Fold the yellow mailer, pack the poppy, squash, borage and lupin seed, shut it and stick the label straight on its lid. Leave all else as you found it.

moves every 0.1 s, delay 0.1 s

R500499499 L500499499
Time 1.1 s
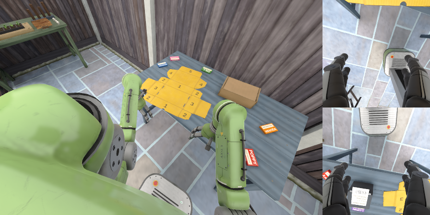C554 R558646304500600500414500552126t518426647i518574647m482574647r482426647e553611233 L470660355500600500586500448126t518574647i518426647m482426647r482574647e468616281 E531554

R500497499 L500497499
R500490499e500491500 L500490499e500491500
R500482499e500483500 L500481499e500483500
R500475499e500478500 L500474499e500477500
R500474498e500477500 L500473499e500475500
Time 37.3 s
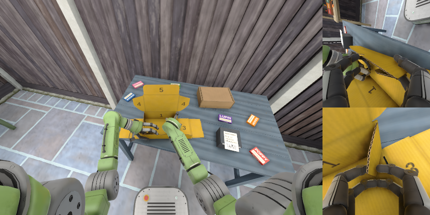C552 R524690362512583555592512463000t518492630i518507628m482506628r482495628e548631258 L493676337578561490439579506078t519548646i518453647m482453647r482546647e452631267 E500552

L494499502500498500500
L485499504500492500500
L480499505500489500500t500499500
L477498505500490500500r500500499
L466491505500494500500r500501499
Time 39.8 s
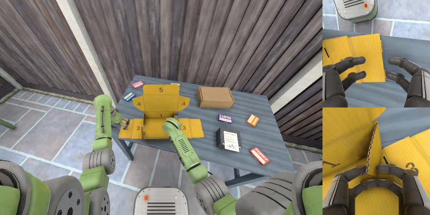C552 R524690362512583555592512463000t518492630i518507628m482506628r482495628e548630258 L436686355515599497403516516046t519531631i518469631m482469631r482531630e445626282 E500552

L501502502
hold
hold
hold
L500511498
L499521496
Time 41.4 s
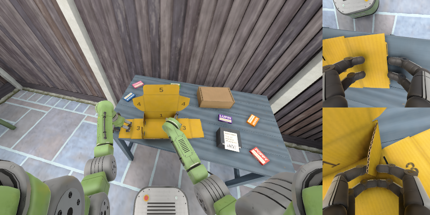C552 R524690362512583555592512463000t518492630i518507628m482506628r482495628e548630258 L439691354521597510404519518047t519532630i518469631m482469631r482534631e447632273 E500552

L501497498518501489500r500496500
L501497499517500490500r500496499
L503499501511493493500t500501502r500495499
L504501503504487497500
L506502504501483499500r500496499
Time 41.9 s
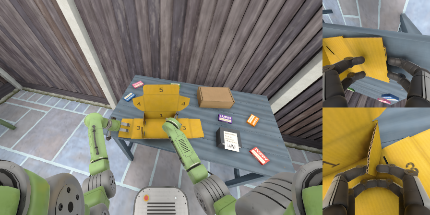C552 R524690362512583555592512463000t518492630i518507628m482506628r482495628e548630258 L440689355533588535406528519046t518531630i518469631m482469631r482532631e448636262 E500552

L506502503500482499500r500496499
L506503503500482499500
L505503504499483499500t501500501
L505501503496486498500
L505499503492489495500r500496499
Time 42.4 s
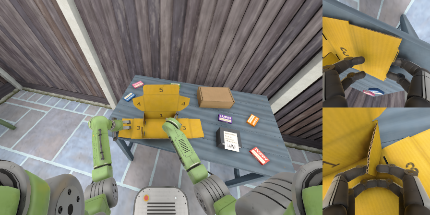C552 R524690362512583555592512463000t518492630i518507628m482506628r482495628e548630259 L441689357521588543405528490047t518532631i518469631m482469631r482531631e451637258 E500552

L504497504490492494500r500496498
L504495504490493494500t500499499
L506494503490498494500
L507495502490503494500t500498498
L507495501490506494500t499497498
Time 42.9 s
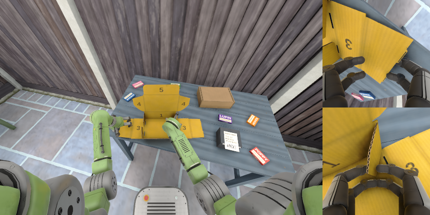C552 R524690362512583555592512463000t518492630i518507628m482506628r482495628e548630258 L442687357526592530409534475049t519534632i518469631m482469631r482531629e448633267 E500552

L508494501490508494500t499496498r500496501
L511493499491512494500r500496502
L514492498492516494500t500495498r500496504
L515492497493519495500
L512488498494518496500t501500500r500498502
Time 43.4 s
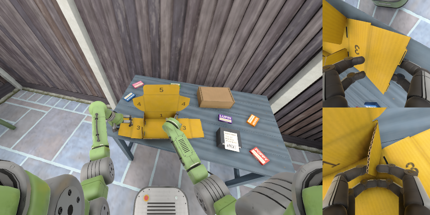C552 R524690362512583555592512463000t518492630i518507628m482506628r482495628e548630258 L446683356539592510409540488045t518530630i518469631m482469631r482529631e445627278 E500552

L513480499496512494500t500501500r500499501
L516472500498505493500t500501500
L518472500500501494500r500500499
L520476500500500495500r500500499
L520479501499500495500
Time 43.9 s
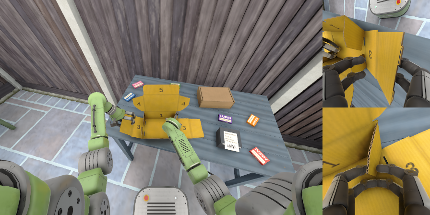C552 R524690362512583555592512463000t518492630i518507628m482506628r482495628e548630258 L454671355548588501412548499046t518531631i518469631m482469631r482530632e445621281 E500552

L520480501499500495500t500501500m500499500r500501499
L522480501500500495500
L524481501500500495500t500502501i500498501m500498501r500502500
L525481501500500496500
L528481501500500496500t500502504i500497504m500497504r500503504
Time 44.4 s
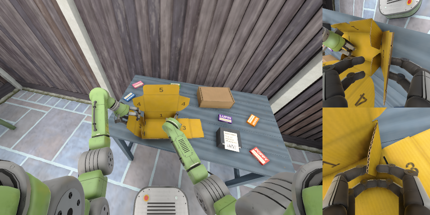C552 R524690362512583555592512463000t518492630i518507628m482506628r482495628e548630258 L465661355555583501417555499049t518533631i518468631m482467631r482533631e447617280 E500552

L536483501t500502504i500497504r500503505
L544487501t500502504m500498503r500503504
L547497501t500504504i500497504m500497504r500503504
Re500502499 L541505501t500501501i500499502m500499503r500501502e512509500
L509499500500500497500t500502502i500496505m500496506r500503505
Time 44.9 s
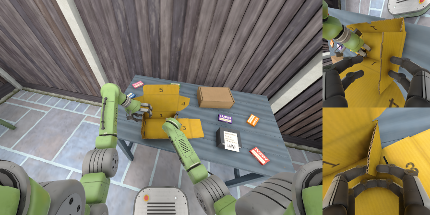C552 R524690362512583555592512463000t518492630i518507628m482506628r482495628e548630258 L485655356557582501418557499058t518538637i518463637m482463636r482538637e454617280 E500552

L473488500500500493500t500497499i500499502m500499502r500500502
R501514497 L450486500500500491500t500504507i500495507m500495507r500504508
L443491500501499490500t500501504i500499502m500499502r500501504
L443496495506495491500t500507508i500494506m500494506r500505506
L445499490510490493500t500507506i500495504m500495504r500504503
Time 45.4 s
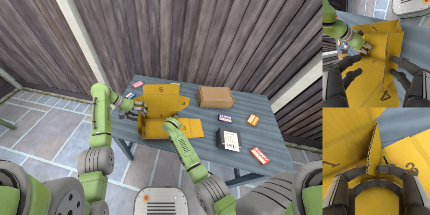C552 R524689362512583555592512463000t518492630i518507628m482506628r482495628e548630258 L469650355567574503426567499065t518540642i518459643m482458643r482542644e445615279 E500552

L448502490509491497500t500506504r500504502
L450502495505495499500
L458503499502498500500
L469503501
L484502501
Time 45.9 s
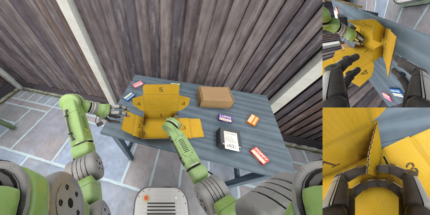C552 R524689362512583555592512463000t518492630i518507628m482506628r482495628e548630258 L444651352570569519430571499077t518547647i518453647m482453647r482547647e437616275 E500552

hold
hold
L501500500
L498502501499501500500
R501514496496499501500 L488513502496504500500
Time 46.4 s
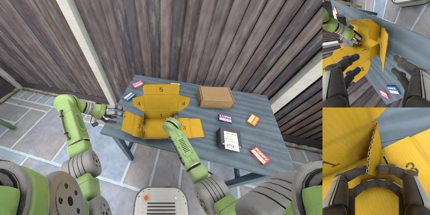C552 R524689362512583555592512463000t518492630i518507628m482506628r482495628e548630258 L441651352569570518429571499077t518547647i518453647m482453647r482547647e436615276 E500552

R501515495493499501500 L477524502493507500500
R500515495492499501500 L471530503492508500500
R500515495492499501500 L471530503492507500500
R500515494492499502500 L481530501495505501500
R500515494492499502500 L493529500
